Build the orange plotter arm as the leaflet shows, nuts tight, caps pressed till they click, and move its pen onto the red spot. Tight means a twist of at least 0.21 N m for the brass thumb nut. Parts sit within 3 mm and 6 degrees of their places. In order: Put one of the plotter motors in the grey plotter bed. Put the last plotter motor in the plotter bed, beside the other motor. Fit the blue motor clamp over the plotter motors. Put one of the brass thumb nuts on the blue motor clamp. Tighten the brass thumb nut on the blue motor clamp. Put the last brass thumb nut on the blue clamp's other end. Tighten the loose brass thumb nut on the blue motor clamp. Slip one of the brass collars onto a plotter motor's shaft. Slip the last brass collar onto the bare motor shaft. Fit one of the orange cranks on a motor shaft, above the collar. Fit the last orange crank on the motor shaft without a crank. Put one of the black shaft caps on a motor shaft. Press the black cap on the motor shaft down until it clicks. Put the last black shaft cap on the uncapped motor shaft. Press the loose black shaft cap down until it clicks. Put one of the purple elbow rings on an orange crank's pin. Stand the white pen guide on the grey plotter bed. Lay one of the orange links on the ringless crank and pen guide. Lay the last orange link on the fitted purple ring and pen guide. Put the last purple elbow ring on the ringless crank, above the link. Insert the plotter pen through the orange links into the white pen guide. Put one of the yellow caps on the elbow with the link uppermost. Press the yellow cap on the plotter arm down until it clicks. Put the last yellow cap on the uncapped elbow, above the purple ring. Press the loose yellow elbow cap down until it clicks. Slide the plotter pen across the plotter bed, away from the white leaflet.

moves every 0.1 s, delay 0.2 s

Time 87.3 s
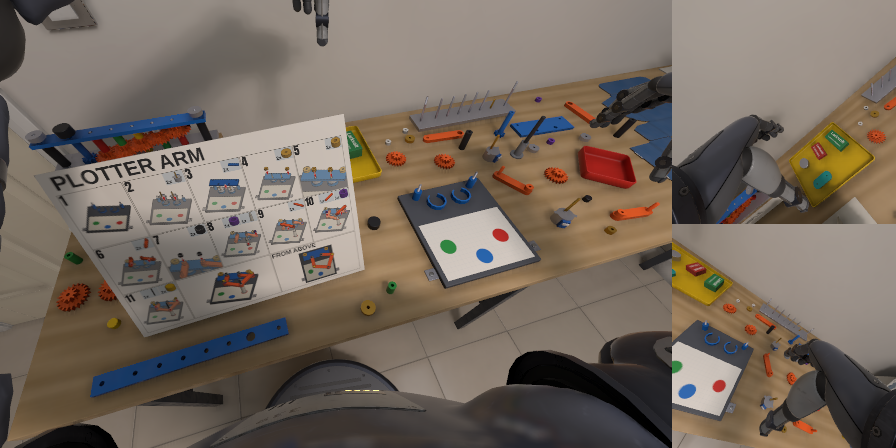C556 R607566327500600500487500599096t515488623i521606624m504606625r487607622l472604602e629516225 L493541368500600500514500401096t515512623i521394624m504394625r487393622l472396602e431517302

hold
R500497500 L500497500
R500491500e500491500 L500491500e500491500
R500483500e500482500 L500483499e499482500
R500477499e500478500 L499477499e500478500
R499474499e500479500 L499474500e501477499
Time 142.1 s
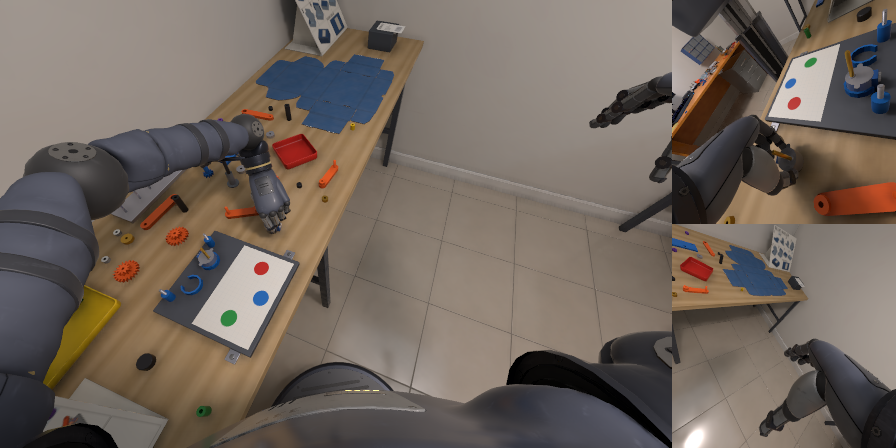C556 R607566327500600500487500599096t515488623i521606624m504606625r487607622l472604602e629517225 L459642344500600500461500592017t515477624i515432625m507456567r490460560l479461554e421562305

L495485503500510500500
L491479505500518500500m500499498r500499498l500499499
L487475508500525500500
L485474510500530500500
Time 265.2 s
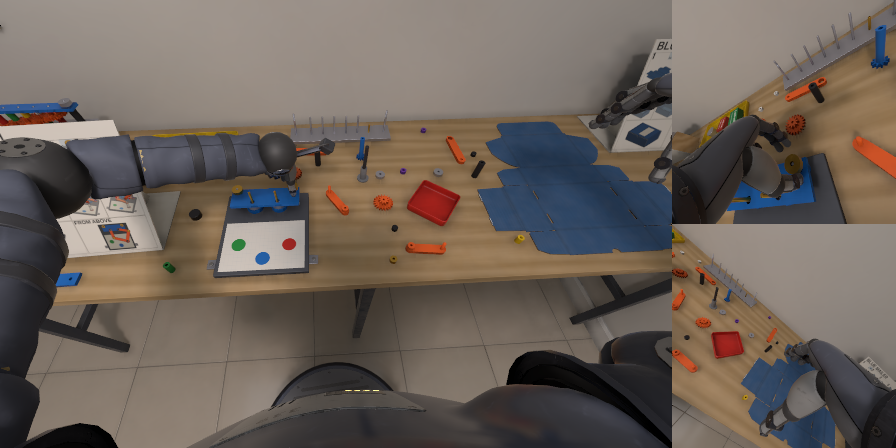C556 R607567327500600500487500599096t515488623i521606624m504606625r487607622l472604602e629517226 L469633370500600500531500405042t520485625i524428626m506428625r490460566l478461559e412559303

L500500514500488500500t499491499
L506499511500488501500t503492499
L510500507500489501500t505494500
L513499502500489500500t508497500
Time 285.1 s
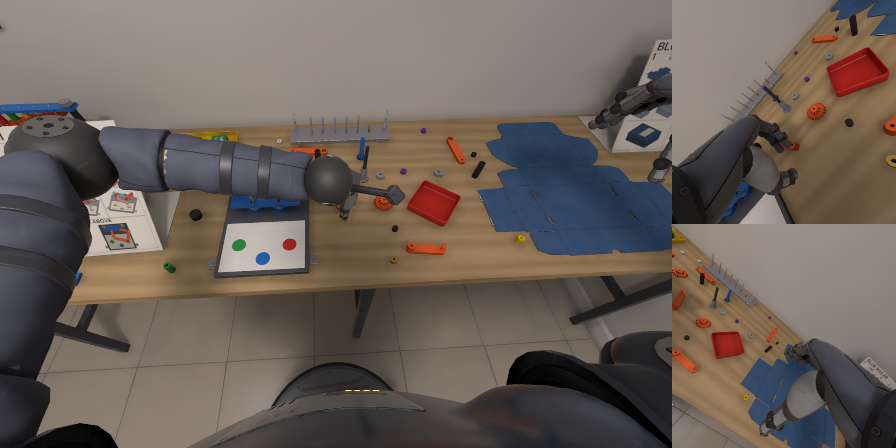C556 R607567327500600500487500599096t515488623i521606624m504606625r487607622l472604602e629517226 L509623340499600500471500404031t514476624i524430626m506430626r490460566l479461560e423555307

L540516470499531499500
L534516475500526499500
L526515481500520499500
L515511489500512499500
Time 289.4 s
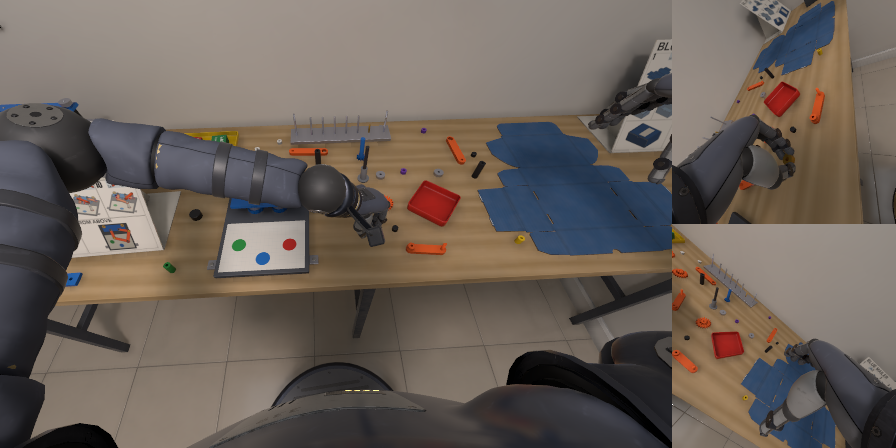C556 R607567327500600500487500599096t515488623i521606624m504606625r487607622l472604602e629517226 L515623329501600500423501436009t515467624i524444626m506443625r490460559l479460554e422551307

L446492523500491500500
L444497523499491500500r500499499l500499499
L443499523499490500500
L443500524500490500500
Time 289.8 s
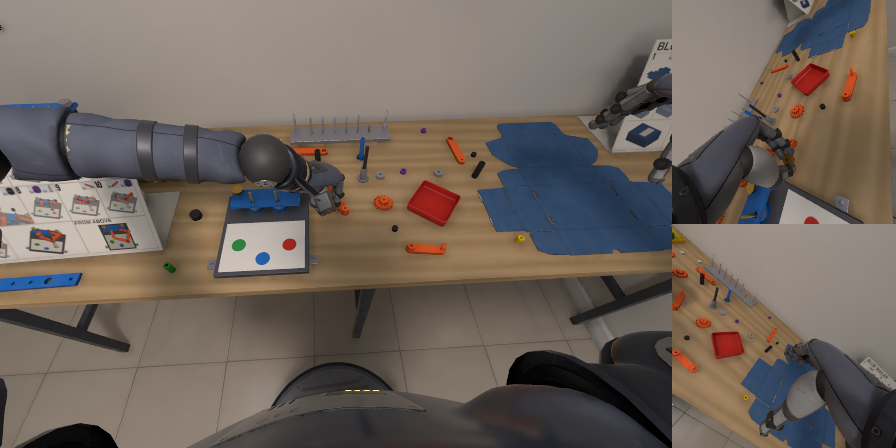C556 R607567327500600500487500599096t515488623i521606624m504606625r487607622l472604602e629517226 L492617339501600500433500426009t515467624i524444626m506443625r490459557l479459552e404544300

L444501524500490501500m499506497r499499499l500499499
L444501524500490501500
L445501523500491500500
L453502519500492500500
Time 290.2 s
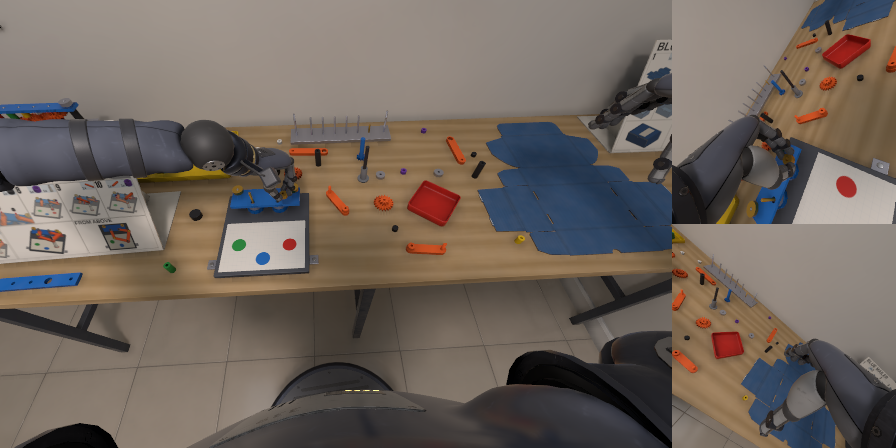C556 R607567327500600500487500599096t515488623i521606624m504606625r487607622l472604602e629517226 L470617348501600500443500418009t515467624i524444626m506443625r490458556l478458551e390543290

L463504515500494501500e491498490
L478505509500496501500
L491503504
hold
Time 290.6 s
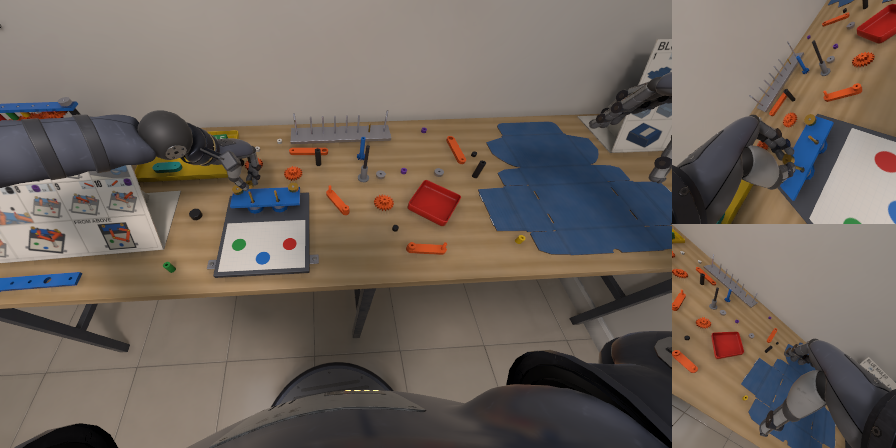C556 R607566327500600500487500599096t515488623i521606624m504606625r487607622l472604602e629517226 L448617358500600499454500411008t515467624i524444626m505443625r490458556l478458551e383542283

hold
hold
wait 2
L500503500
L500506499
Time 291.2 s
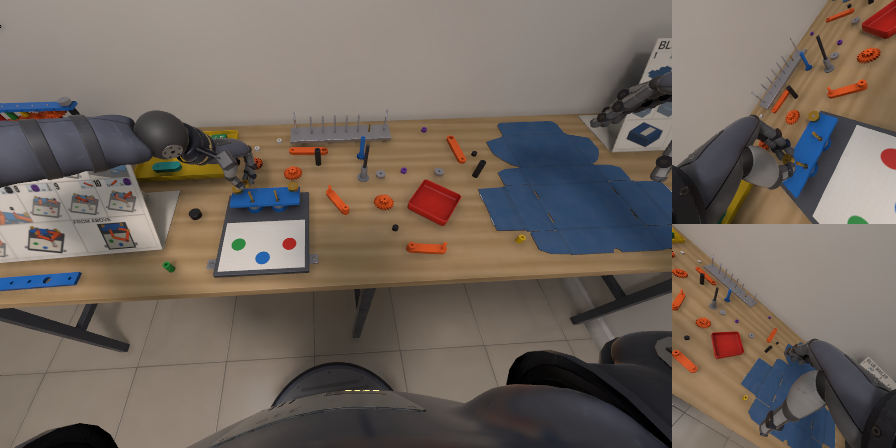C556 R607566327500600500487500599096t515488623i521606624m504606625r487607622l472604602e629517226 L447618358500600499455500411008t515467624i524444626m505443625r490458556l478458551e383542283

L500509499
L500510499
L500509499
L500506500
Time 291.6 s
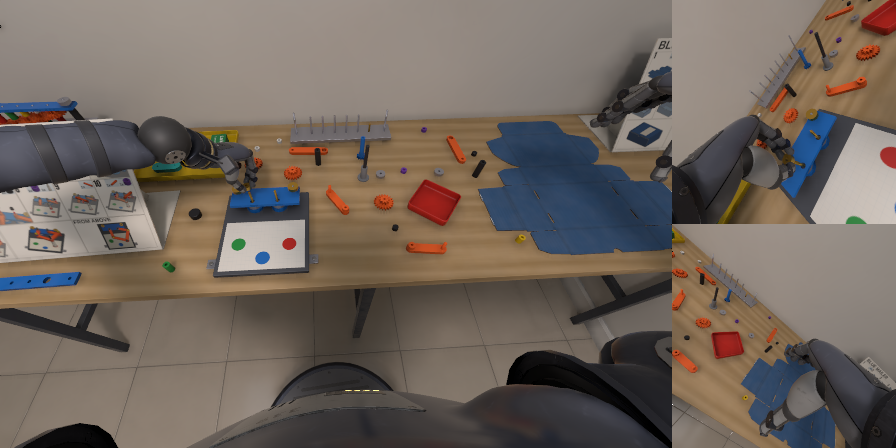C556 R607566327500600500487500599096t515488623i521606624m504606625r487607622l472604602e629517226 L447621358500600499455499411008t515467624i524444626m505443625r490458556l478458551e383544283

L500504500
L500503500
hold
hold
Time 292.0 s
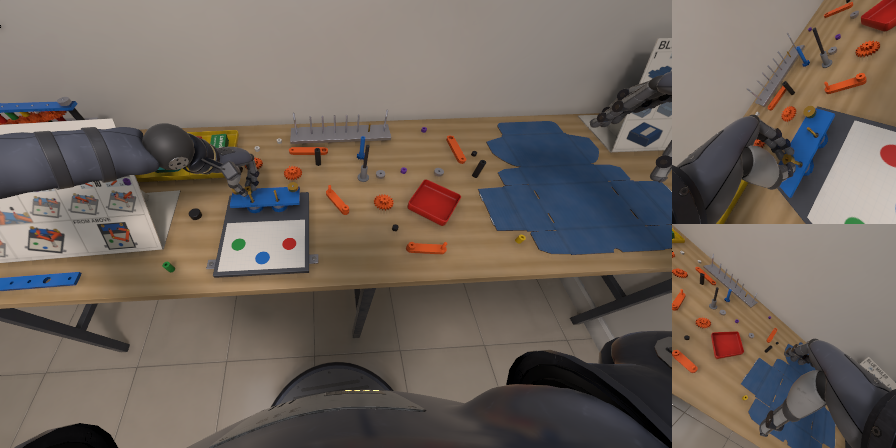C556 R607566327500600500487500599096t515488623i521606624m504606625r487607622l472604602e629517226 L447624358500600499455500411008t515467624i524444626m505443625r490458556l478458551e383545283

L500500499t500486496r500499500
hold
L500501499
L501501500
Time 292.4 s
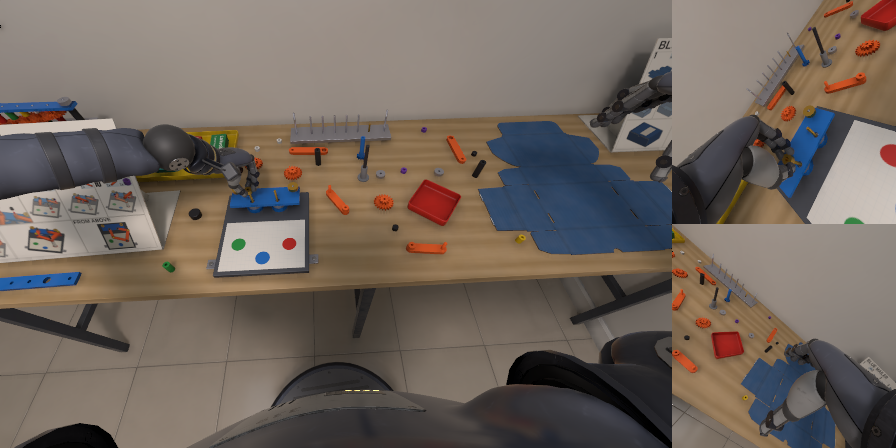C556 R607566327500600500487500599096t515488623i521606624m504606625r487607622l472604602e629517226 L447624358500600500455500411008t514467624i524444625m505443625r490458556l478458551e383545283

L501501501
L500501501
L499501500t503487495
hold
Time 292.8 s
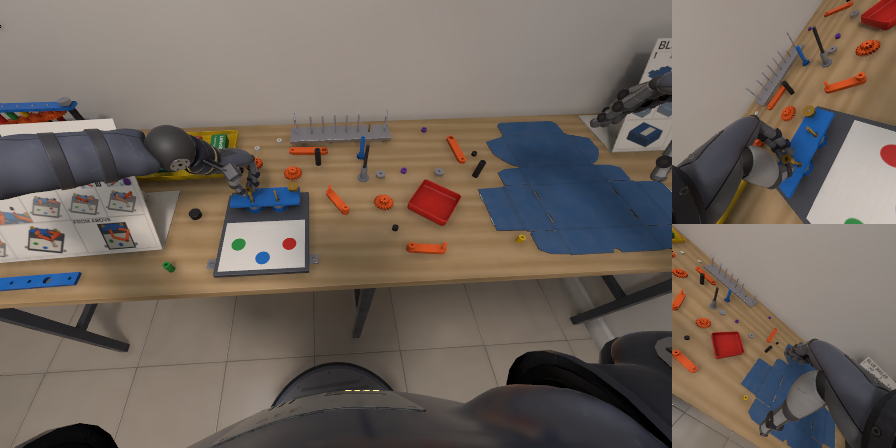C556 R607566327500600500487500599096t515488623i521606624m504606625r487607622l472604602e629517226 L447624358500600499455499411008t513467624i524444625m505442625r490457556l478458551e383546284

L499500499
L500501499
hold
hold
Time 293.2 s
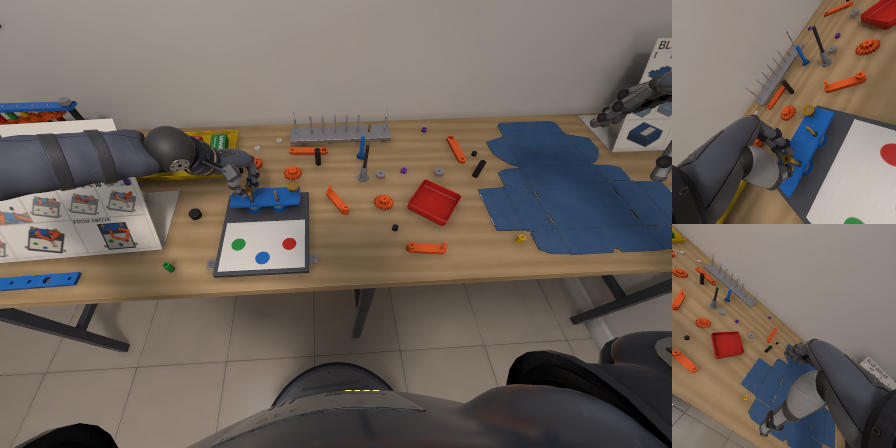C556 R607566327500600500487500599096t515488623i521606624m504606625r487607622l472604602e629517226 L447625358500600499455500411008t514466623i524444625m505442625r490457556l478458551e383546283

hold
L500503500
L500506500
L500510500
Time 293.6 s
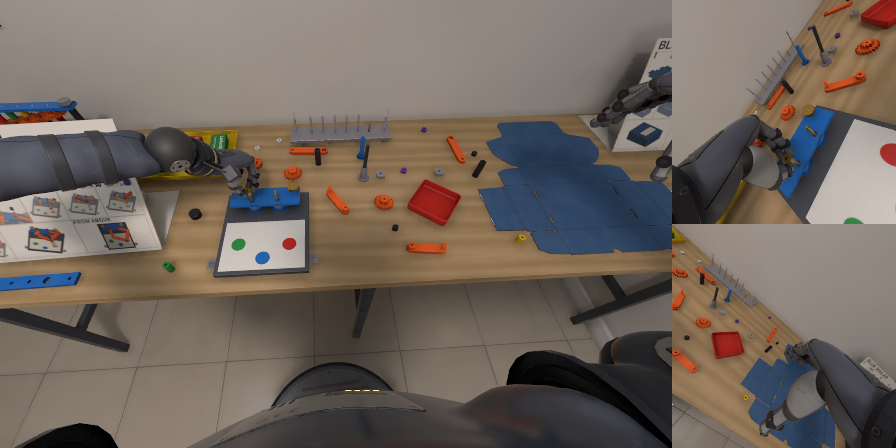C556 R607566327500600500487500599096t515488623i521606624m504606625r487607622l472604602e629517226 L447625358500600499455500411008t514466623i524444625m505443625r490457556l478458551e383546283

L500513500
L500513500
L500511500
L500508499
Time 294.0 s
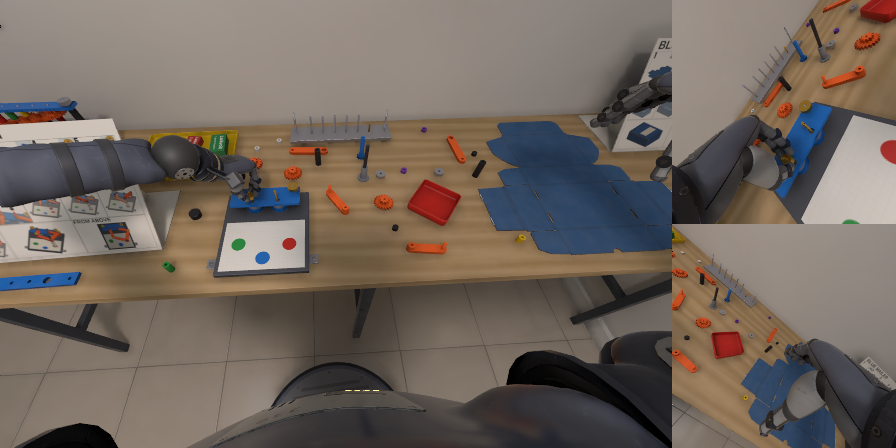C556 R607566327500600500487500599096t515488623i521606624m504606625r487607622l472604602e629517226 L447630358500600499455499411008t514466623i524444625m505443625r490457556l478458551e384548284

L500505500
hold
hold
hold
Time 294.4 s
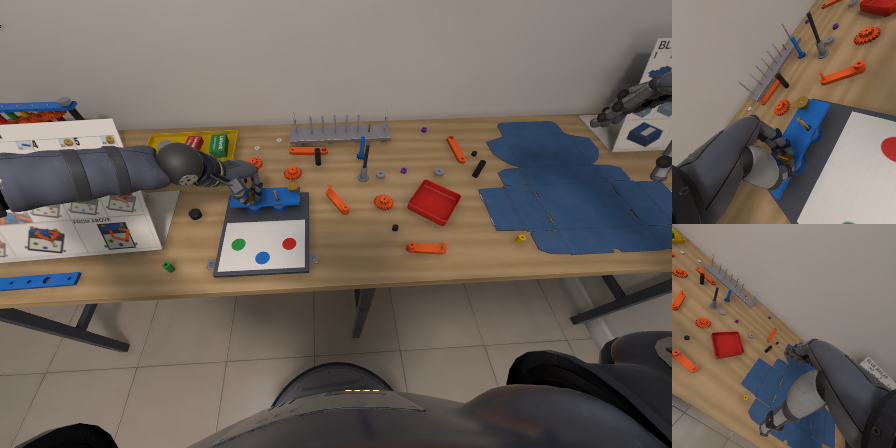C556 R607566327500600500487500599096t515488623i521606624m504606625r487607622l472604602e629517225 L447633358500600499455499411008t514467623i524444625m505443625r490457556l478458551e384550285

Lt502490498i499506498m500505498
Lt501497499i500502499m500502499
Lt500501500i500499500m500499500
Lt500502500i500497500m500498500
Lt500503500i500496500m500496500
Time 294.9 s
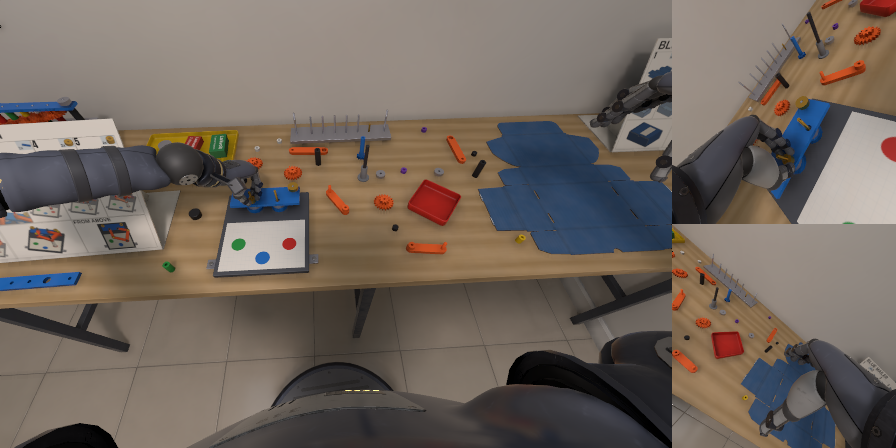C556 R607566327500600500487500599096t515488623i521606624m504606625r487607622l472604602e629517226 L447633358500600500455500411009t514467624i524444625m505443625r490457556l478458551e384551285

Lt500503500i500495500m500495500
Lt501507500i500488500m500491500r500502504l501502503
Lt501504500i500487500r500501504l501503505
Li500488500m501496500r500502507l500501503
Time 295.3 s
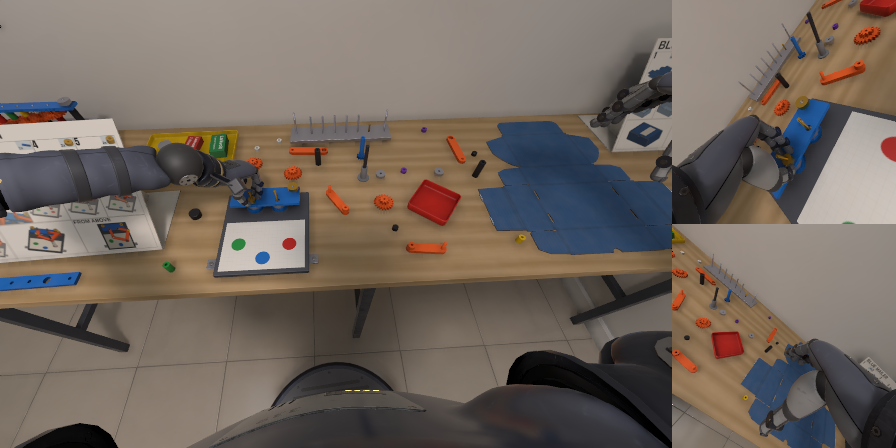C556 R607566327500600500487500599096t515488623i521606624m504606625r487607622l472604602e629517226 L447633358500600499455500411016t514471624i524441625m505439625r490457556l478458551e384551285

Ll500501505
Lr500501505
L500498500m500499500r500500502l501501504
L500495500i500501500r500500502
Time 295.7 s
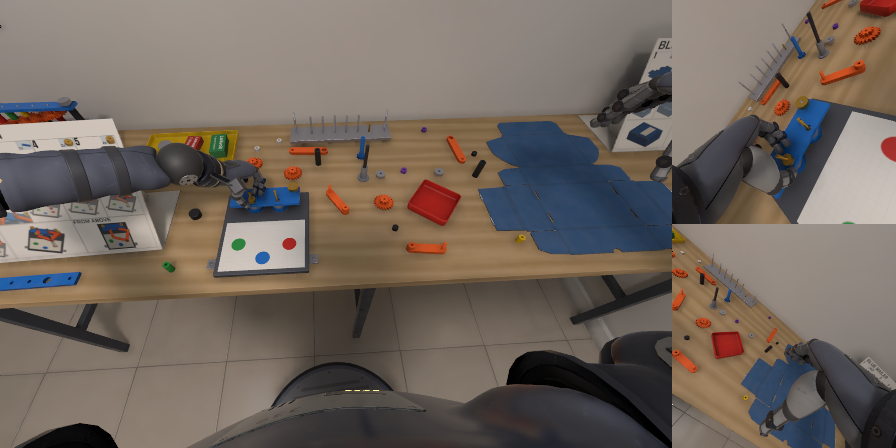C556 R607566327500600500487500599096t515488623i521606624m504606625r487607622l472604602e629517226 L447633358500600499455500411030t515475624i524427625m506432625r490460563l478460555e384551285

L500488500i500504500
L500481499i500505500
L500477499
L500477500
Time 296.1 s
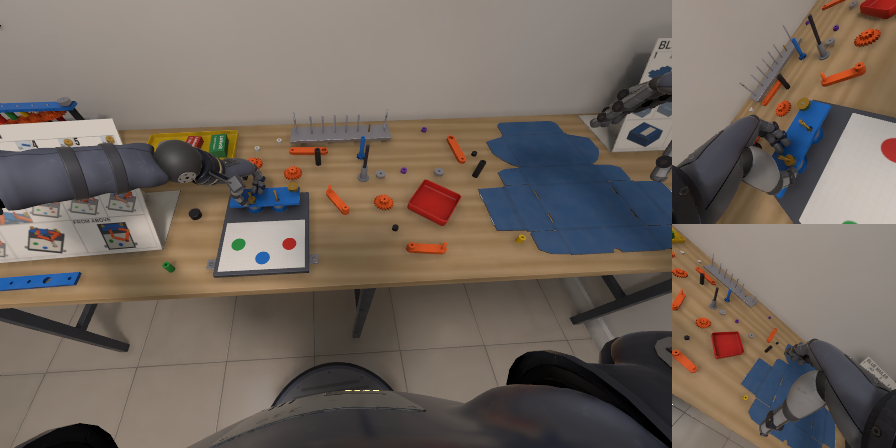C556 R607566327500600500487500599096t515488623i521606624m504606625r487607622l472604602e629517225 L447631358500600499455499411031t515475624i524427625m506431625r490460565l479461559e384549284

L500482500
L500488500
L500494500
hold
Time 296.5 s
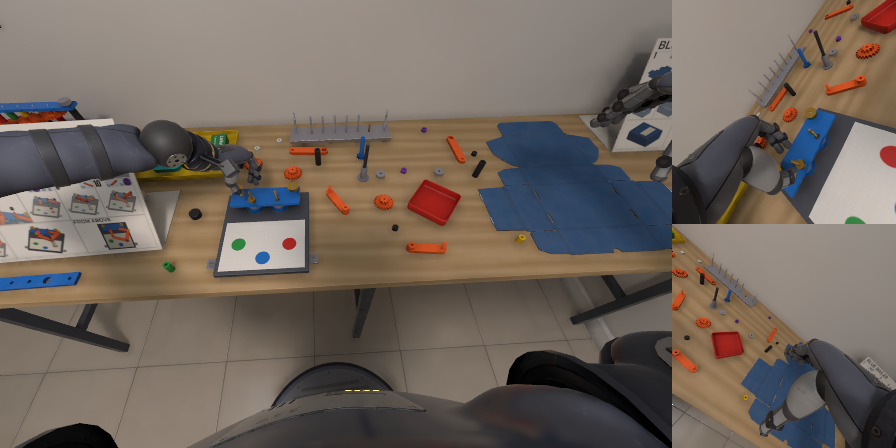C556 R607566327500600500487500599096t515488623i521606624m504606625r487607622l472604602e629517226 L447621358500600500455500411028t515475624i524431625m506431625r490460566l479461559e382545283

hold
hold
hold
L500494500t500502500i500498500m500498500e500495500
L500488500e499490498
